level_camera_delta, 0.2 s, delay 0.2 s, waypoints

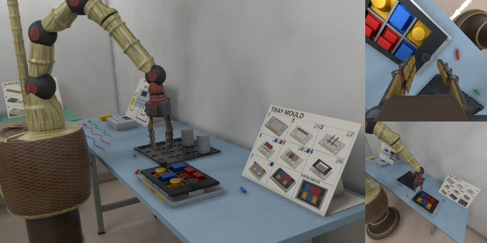R -116 441 1503, 0 100 -2, -94 0 35, 55. Base. Camera 1376, -2 23 97, 100 7 0

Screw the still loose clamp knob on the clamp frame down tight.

R501443500501498500535 B500501500
